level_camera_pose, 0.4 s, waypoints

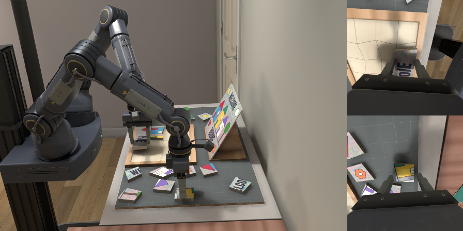R -10 652 950, 0 100 0, -1 0 -100, 66. L -167 639 1260, 0 100 1, -100 0 6, 54. Base. Camera 697, -2 39 92, 100 6 0
R498663488500600500499500400066 L458660565500600501400500506054 B500500500

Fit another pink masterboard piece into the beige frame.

L458661562500600500400500498051
